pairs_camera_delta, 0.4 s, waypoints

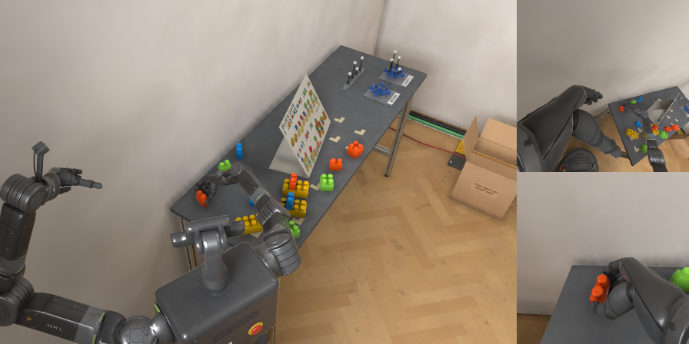R -238 106 1983, -46 84 29, -66 -54 52, 49, tips 16 17 124, 22 81 125, 4 81 126, -12 74 122, -27 76 109. L -455 20 1233, 67 7 73, 70 26 -67, 96, tips 15 12 123, 21 -106 124, 4 -106 125, -13 -107 122, -28 -104 102. Base. Camera 1540, 0 -69 -72

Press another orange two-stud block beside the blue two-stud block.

R: position x=+15 y=-18 z=-21 rotation rx=-0.2 ry=+0.5 rz=+0.2 grip=-13 thumb thumb_x=-1 thumb_y=+9 thumb_z=-2 index index_x=+0 index_y=-8 index_z=-1 middle middle_x=+0 middle_y=-7 middle_z=-1 ring ring_x=+0 ring_y=-1 ring_z=-1 little little_x=+0 little_y=+0 little_z=+0 | L: position x=+0 y=+0 z=+0 middle middle_x=+0 middle_y=+0 middle_z=+0 | base forward=+0 left=+0 turn_left=+0.0
